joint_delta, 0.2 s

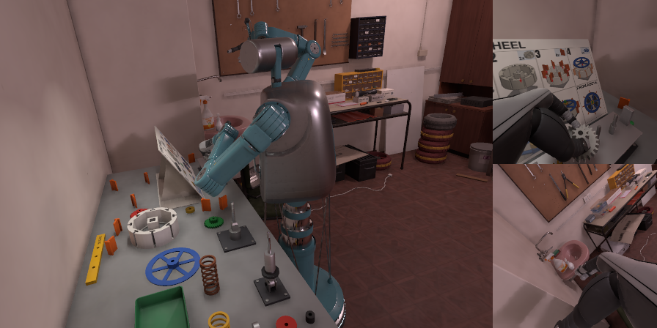R joints 47 132 14 127 -83 93 -13, 330 -432 566, 93 -9 -36, -24 -90 -38, 96, tips 15 -12 123, 21 106 124, 4 106 125. L joints 53 6 -75 116 3 -90 115, 423 -127 134, 17 -64 -75, -96 -27 0, 11, tips 16 -28 124, 15 -63 125, 6 -45 62. Torso joints 299. Base. Camera -64 1157 624, 21 -90 -38, -98 -20 -7

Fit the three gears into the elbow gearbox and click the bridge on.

L480510481480476535511489t501485495i502515495 B500500500
